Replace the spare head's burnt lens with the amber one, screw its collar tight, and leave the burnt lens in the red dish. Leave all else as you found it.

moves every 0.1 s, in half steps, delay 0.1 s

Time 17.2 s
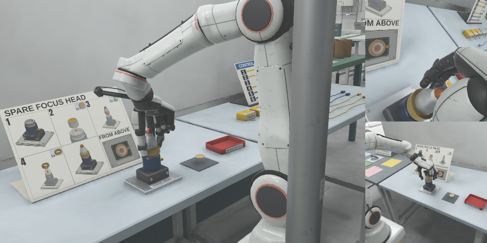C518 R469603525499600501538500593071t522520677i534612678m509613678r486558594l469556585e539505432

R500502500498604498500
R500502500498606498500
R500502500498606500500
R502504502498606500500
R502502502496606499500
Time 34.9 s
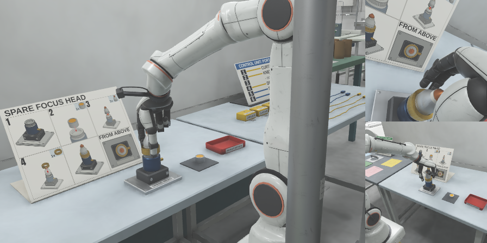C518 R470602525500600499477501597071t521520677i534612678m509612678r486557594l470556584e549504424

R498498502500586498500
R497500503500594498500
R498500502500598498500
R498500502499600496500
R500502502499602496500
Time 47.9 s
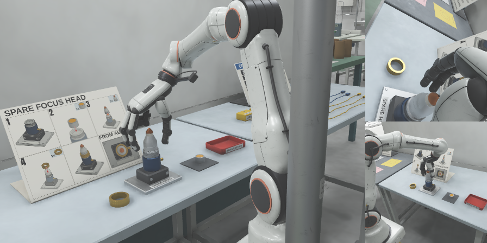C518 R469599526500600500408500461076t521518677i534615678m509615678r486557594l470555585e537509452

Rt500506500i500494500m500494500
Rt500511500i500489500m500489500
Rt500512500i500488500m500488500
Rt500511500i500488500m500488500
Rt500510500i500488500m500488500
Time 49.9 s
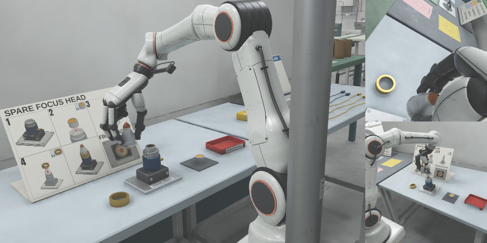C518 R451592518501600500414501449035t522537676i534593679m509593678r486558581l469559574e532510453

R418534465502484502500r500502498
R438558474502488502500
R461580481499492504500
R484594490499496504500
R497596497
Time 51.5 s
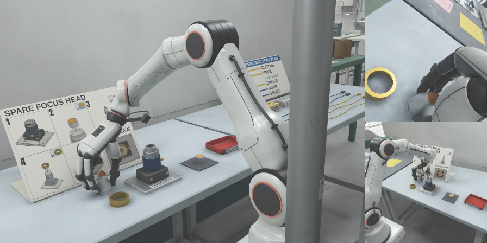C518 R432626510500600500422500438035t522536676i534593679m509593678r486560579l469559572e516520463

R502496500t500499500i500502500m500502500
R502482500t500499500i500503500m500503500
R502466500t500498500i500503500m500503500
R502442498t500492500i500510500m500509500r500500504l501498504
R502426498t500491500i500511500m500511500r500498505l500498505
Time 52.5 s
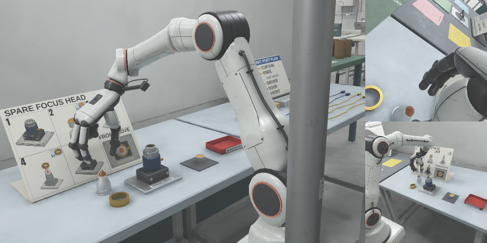C518 R434600511499600501421500438060t521526677i534607678m509607678r486558591l470555581e522515457

R579474532498516498500r500500502
R594490536498520498500l501500501
R596496538500520500500
R594500538500518500500
R589504534500516498500
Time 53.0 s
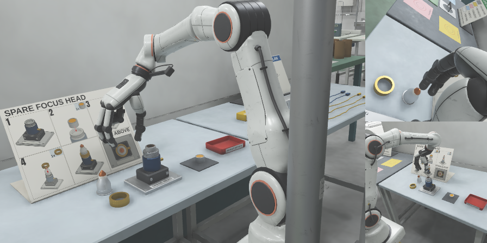C518 R454593519499600500413499451060t521526677i534607678m509607678r486557594l470555584e533510453

R568518526501514496500
R546532516501510496500
R523540507
R508536502
R500520498
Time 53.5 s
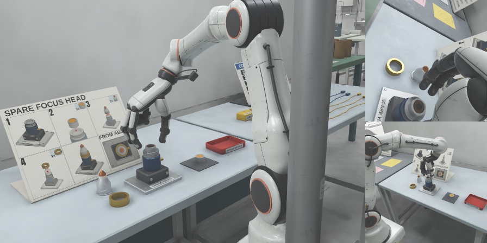C518 R469599526499600500408500461060t521526677i534607678m509607678r486557594l470555584e538509452

R500506498
R502498498500500500500
hold
Rt500503500i500498500m500496499
Rt500509500i500492500m500491499
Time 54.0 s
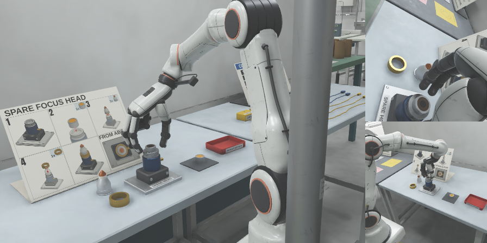C518 R470601526500600500408500461060t521526677i534607678m509607678r486557594l470555584e537509453

Rt500512500i500489500m500488500
Rt500511500i500489500m500488500
Rt500510500i500489500m500488500
Rt500510500i500489500m500497500
Rt500499500i499502500m500498499
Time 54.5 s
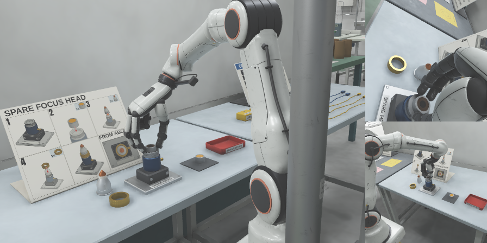C518 R469601526500600500408500461031t522540677i534592678m509594679r486557594l470555584e537509453

Rt500503498i499502499m500496497r500500498l500500498
Rt501508496i499499498m500493496r500500496l501500496
Rt501510497i499496499r500500496
R502496498t501510497m500492497r500500496l501501496
R502488498t501509498r500500496l501501496
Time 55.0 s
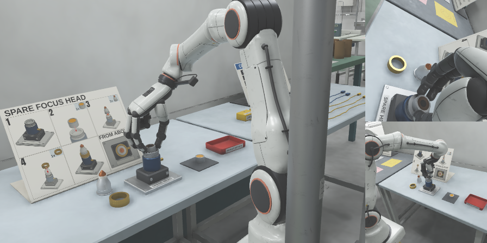C518 R469601526500600500408500461028t522543675i533591677m509594678r486557590l470555581e537509453

R502480498t501510498i500495499m499490497r500500496
R502470500i500493498r500501496l500501497
R503466503t501510498m500495499r499501496l500501497
R515468514500504500500t501512497m500495499r499501496l500501497
R533476528500510500500
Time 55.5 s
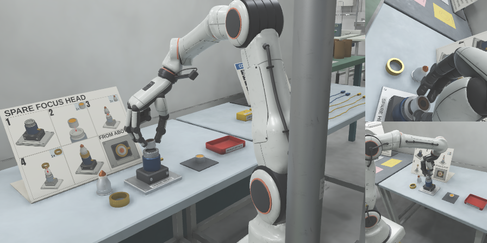C518 R470596526500600500408500461025t522544676i534591677m509590677r486558584l470557575e538509452

R551486548500514500500i499493499m500494499r500502497l500501498
R564496562500518500500
R571504569500520500500
R572510572500522500500m500494498r499502499l500501500
R574516572500522500500
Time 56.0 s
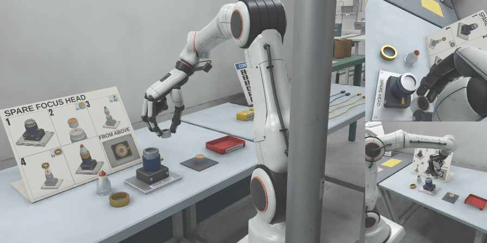C518 R484593540500600500403500474025t522544676i534590678m509590678r486560580l469559572e541510456

R574522570500520498500
R572526570502520498500
R572528570502522498500
R572528570502522498500
R572528570502520498500
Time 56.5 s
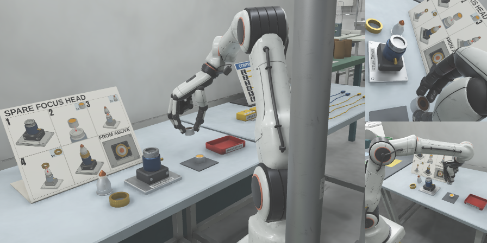C518 R503599560499600499400499494025t522544676i534590678m509590678r485561580l469560572e546515467

R571528569502520498500
R571528569502522498500
R571528569502522498500
R571530569504520499500
R566534564504518499500
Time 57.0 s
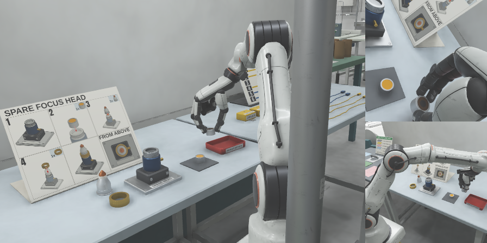C518 R523607579499600498401500514025t522544676i534590678m509590678r485561580l469560572e552523480

R557536556502518498500
R539536537502512498500
R518530518504506499500
R505518505
hold
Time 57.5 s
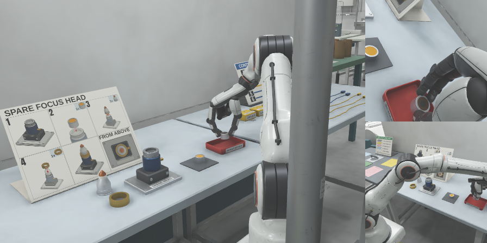C518 R535617592499600499404500526025t522544676i534590678m509590678r485561580l469560572e557532489

hold
R498496498
hold
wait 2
R497496497
hold
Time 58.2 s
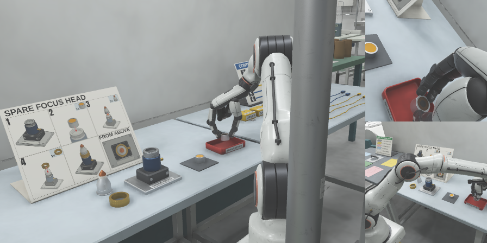C518 R535618593500600500404500526025t522544676i534590678m509590678r485561580l469560572e557532489

hold
R501498496
hold
R503506497
R507524497
R507536497
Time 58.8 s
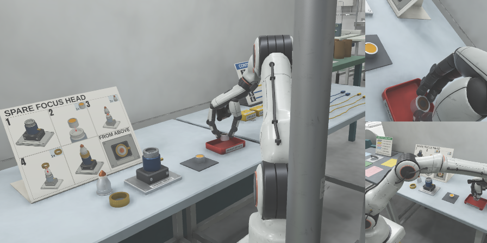C518 R535618593500600500404500526025t522544676i534590678m509590678r485561580l469560572e557532489

R503534497
R501522496
hold
hold
hold
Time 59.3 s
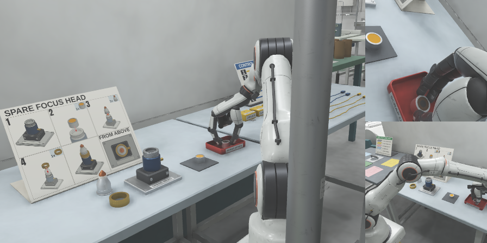C518 R536625593500600500404500526025t522544676i534590678m509590678r485561580l469560572e558534490

Rt501509498i499495498m500496499
Rt500503499i500498499m500499499
Rt500499500i500501500m500501500
R498498498t500499500i500502500
R498486498t500499500i500502500m500502500
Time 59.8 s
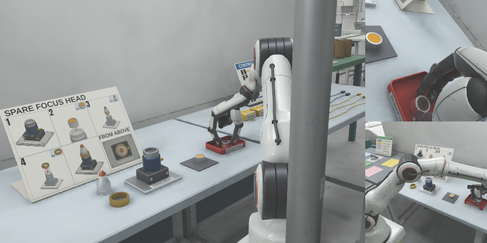C518 R536626593500600500404500526027t522542676i534590678m509590678r485561580l469560572e558534490

R498470498t500498500i500503500m500503500
R499454496t500494500i500506500m500507500r500499502l500499502
R494448490500498500500t500493500i500507500m500508500r500500505l500500504
R481456475500494500500r500498505l501498505
R466474458500490500500t500497500r500497509l502497508
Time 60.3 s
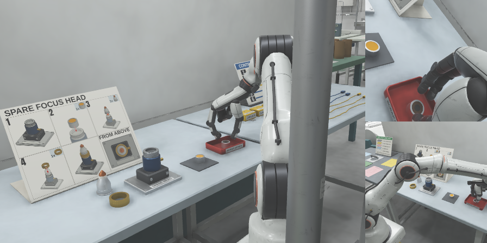C518 R536618592500600500403500526040t521536676i534598678m509598678r485560582l468559575e557531488

R449488437498484500500r500498507
R438494422498480500500r500499506l501499505
R431496415500478500500
R431496417500480500500r500500502l500500502
R434498421498480500500
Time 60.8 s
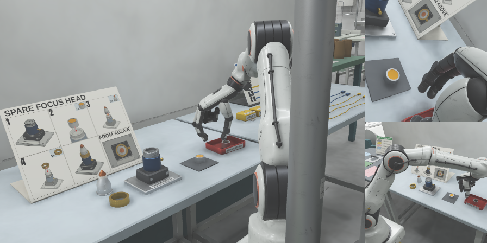C518 R522614575500600501401500511045t521533676i534600678m509600678r486557592l470556584e552521477

R443502428498482502500r500500501
R460510448498488502500
R476516470498492502500
R490514488
R499506496
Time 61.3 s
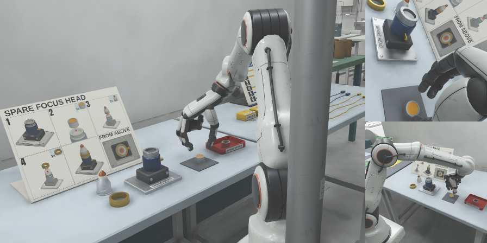C518 R509616559500600501400500497045t521533676i534600678m509600678r486557594l469556585e547516469

hold
hold
R502516500t500498500i500502500m500502500
R504532501
R502540500
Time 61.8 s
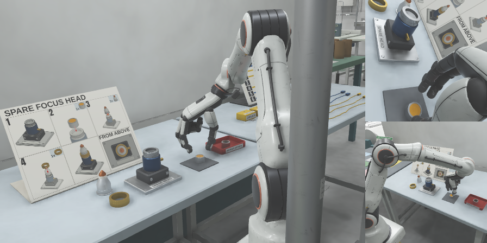C518 R509618559500600500400500497046t521533676i534600678m509601678r486557594l469556585e547516470

R500532498500500500500
R501520496
R500506498
hold
hold
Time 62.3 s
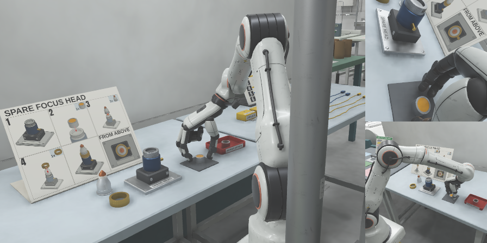C518 R509626560500600500400500497049t521531676i534602678m509602678r486557594l469556585e547518473

Rt500502500i500498500m500497500
Rt500507500i500493500m500492500
Rt500511500i500489500m500488500
Rt500510500i499489500m500488500
Rt500509500i499490500m500495500
Rt500497500i500501500
Rt501503499i500500499m499497498r500500499l501500499
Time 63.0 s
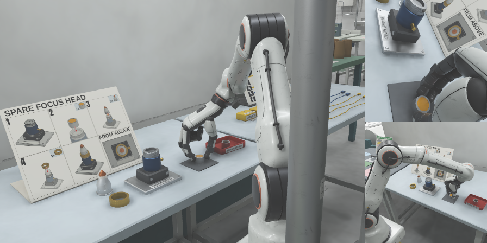C518 R509626560500600500400500497027t521541677i534590678m509590679r486557594l469556585e547518473

Rt501509497i499497498m499494497r500500496l501500496
R500496498t501512497i499495499
R500484498i499495499r500500496l501501496
R500468498t500511498i499494499m500494499r500500496l501501496
R498448498m500494498r500501496
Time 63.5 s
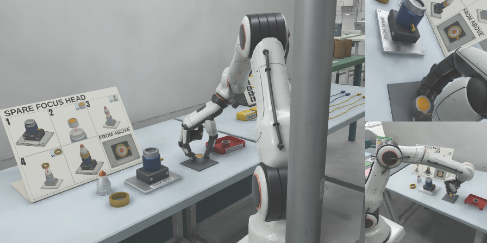C518 R509625560500600500400500497026t522542676i533590678m509589677r486557589l470556581e547518472

R497434495500498500500t500512497m500493498r500501496l500501497
R483424484500494500500t500513496i499493498r500501496l500501497
R469422473498492500500t500514496r500501496l500501497
R450430458498488500500m500493497r500501496l500501497
R438440447500484500500t501513497l500501497
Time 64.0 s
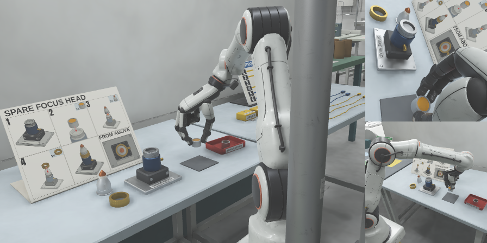C518 R506608557500600500400500494026t521542676i533589678m509589678r486558583l470558575e546514465

R433450442500482500500r499502498
R431456441498480500500
R428468439498480500500
R426476436498480502500
R426486436498480502500
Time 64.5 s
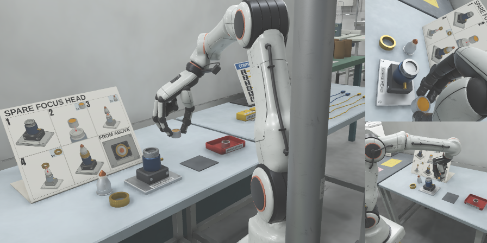C518 R487595541501600501403501477026t521542676i533589678m509589678r485560580l469559572e542510455

R430494439498480502500
R442504448498484502500
R457512462500488502500
R476520478
R488524489
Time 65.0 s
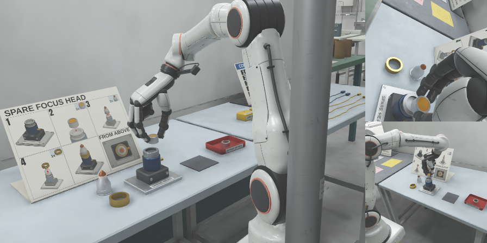C518 R471594527501600501408501462026t521542676i533589678m509589678r485560580l469559572e538509451

R499516496498498502500
hold
hold
hold
hold
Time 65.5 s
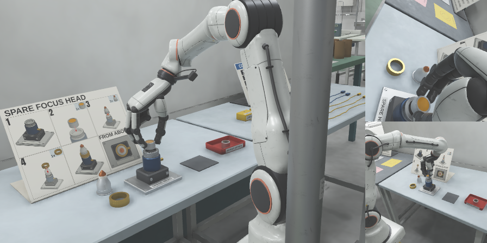C518 R469598526500600500408500460026t521542676i533589678m509589678r485560580l469559572e537509452

R502500500
hold
hold
R502498498
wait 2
R502498498
R505500497
R505504497
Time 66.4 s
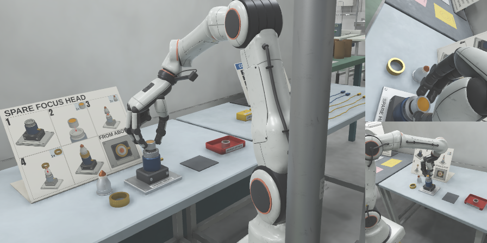C518 R470598526500600500408500460026t521542676i533589678m509589678r485560580l469559572e537509452

R502506498
R500508498
R500508498t500514497m500493498r500501499
R500508498
R502508498
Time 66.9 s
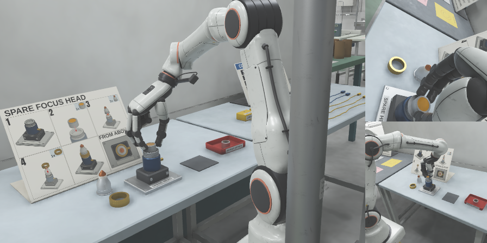C518 R470600526500600500408500460026t521542676i533589678m509589678r486561579l469559572e537509452

R502504498
hold
hold
Rt500507498i500497499m500497499
Rt500501500i500500501m500499500
Rt500499500i500501500m500501500
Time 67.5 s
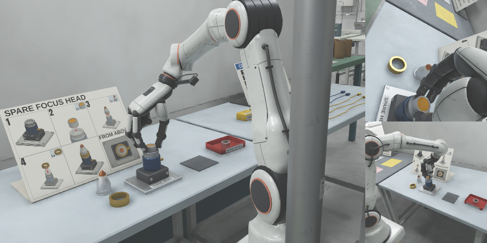C518 R470601526500600500408500460026t521542676i534589678m509589678r486561579l469559572e537509453

R502500498t500499500i500502500m500502500
Rt500498500i500503500m500503500
Rt500498500i500504500m500503500
Rt500492500i500509500m500512500r500500504l501498505
Rt501488500i500513500m500517500r500498505l500498505
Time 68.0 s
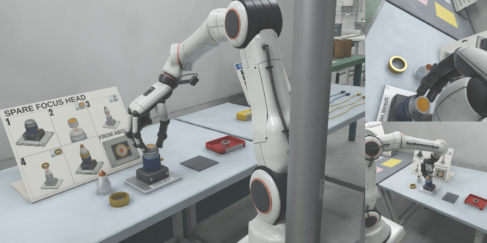C518 R470601526500600500408500460032t521539677i534592678m509591678r486561579l469559572e537509453

Ri500511500m500519500r500497510l501498508
Rm500508500
Rt500498500m500499500r500500505l500500504
R500490498i500501500r500500503l500500502
R500472498r500500503l500500502
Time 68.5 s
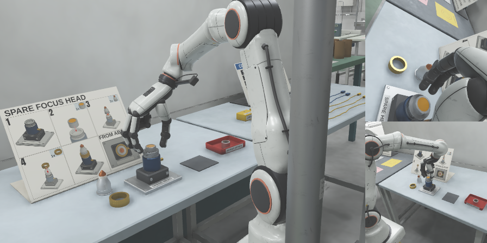C518 R470601525500600500408500460060t521527677i534606678m509609678r486558590l469556581e537509453

R493462496l501500502
R476464490502496500500r500499502l501499502
R453474479500490500500
R427486469500484500500
R411498466500482500500
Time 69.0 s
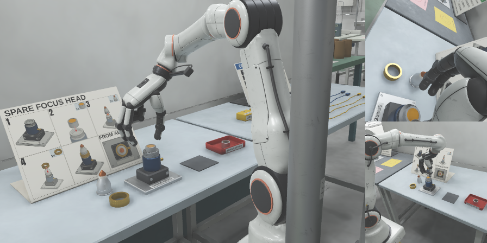C518 R464593523500600500410500457059t521526677i534606678m509607678r486557594l470556584e536509451

R403500460500482500500
R403502460500480502500
R410510461500482502500
R431526470500486502500
R453548479499490504500
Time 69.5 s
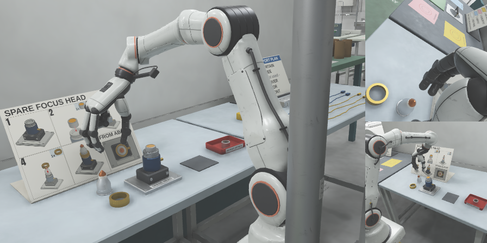C518 R439594513501600500419501442059t521526677i534606678m509607678r486557594l470555585e525513456

R477560491
R493556496
R500538498502500502500
R504516499
hold
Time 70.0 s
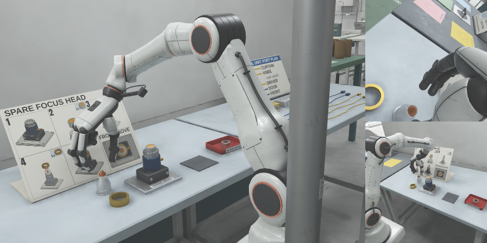C518 R432608510501600500422500438059t521526677i534606678m509607678r486557594l470555585e519517459

hold
R502498500
hold
R502500500
R504516501
R506536501
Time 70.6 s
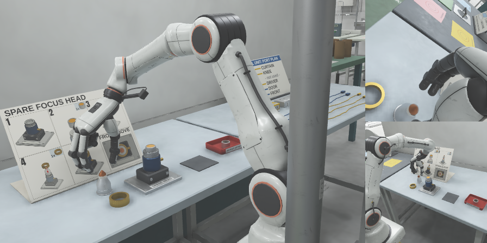C518 R432608510500600500422500438059t521526677i534606678m509607678r486557594l470555585e519517459

R504558499
R502570498
R502564498
R502544498
R502522498
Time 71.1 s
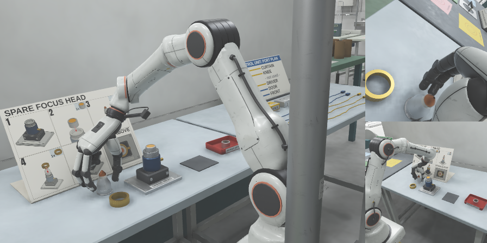C518 R433624511501600500422500438059t521526677i534606678m509607678r486557594l470555585e517520463

hold
hold
hold
Rt500503500i500498500m500498500
Rt500508500i500492500m500493500
Rt500512500i500488500m500489500
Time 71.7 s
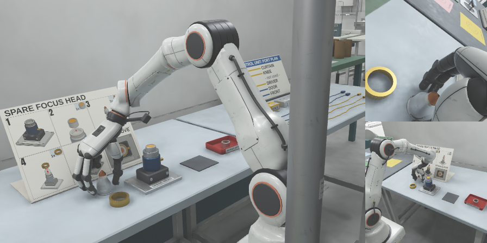C518 R433626511500600500422500438058t521527677i534606678m509606678r486557594l470555585e516520463

Rt500511500i500488500m500489500
Rt500511500i500488500m500488500
Rt500501499i499499500m500501500
Rt501509497i499497498m500499498r500501497l500501497
Rt502516495i498495497m500497497r500500496l501500496
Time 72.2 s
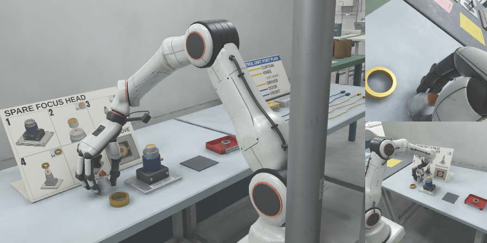C518 R433626511500600500422500438037t521536678i534594679m509594679r486557594l470555585e516520463

Rr500500496l501501496
R502484498t501514497i499491498m499493498r500500496l501501496
R502466498t501511498m500494499r500500496
R502440500r500501496l500501497
R502420500t501513497r500501496l500501497
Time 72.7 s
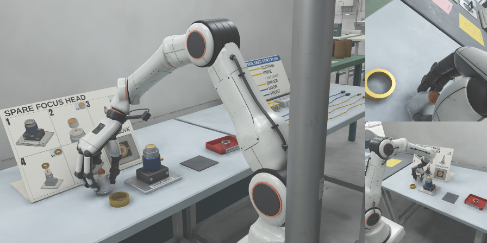C518 R433623511500600500422500438036t521538676i534595678m509595677r486557588l470557578e517519462

R504402501t501515496m499494498r500501496l500501497
R507392504t502517496i499491498m499493498r500501496l500501497
R524402510498506500500t502518496i498490498m500493497r499501497l500501497
R545416518498510500500r499501497l500501498
R572440528498514500500r499502498
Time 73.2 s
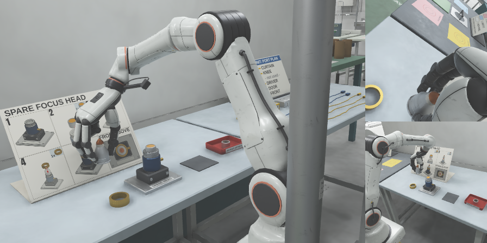C518 R435599512499600501421500439035t521538676i534595678m509595678r486558581l469559573e523514457

R591466535498518500500
R602486539498520498500
R602494539500520498500
R591502535500518498500
R575506529498516498500
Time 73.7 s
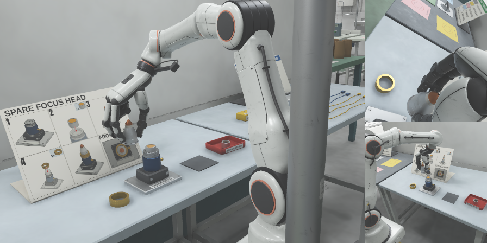C518 R458590521499600500412499453035t521538676i534595678m509595677r485560580l469559572e534509452

R549516519498510498500
R524524510500504498500
R510518502
hold
R502500498
